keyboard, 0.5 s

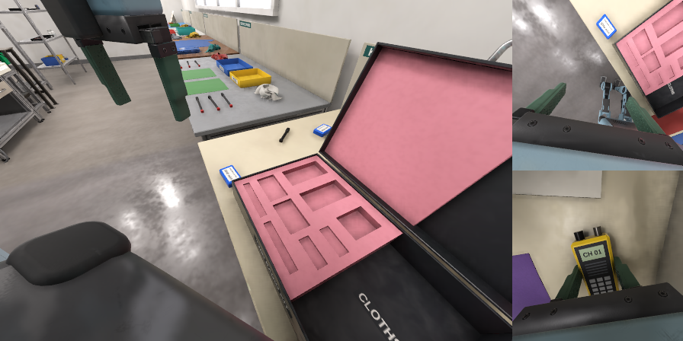R 720 397 83, 0 100 0, 84 0 54, 55. L -154 101 242, 0 100 0, 91 0 -42, 110. Base. Head 25 44. Camera 422, 0 70 71, 100 0 0

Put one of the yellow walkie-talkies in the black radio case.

R> a21 r55 s32 e5 x10
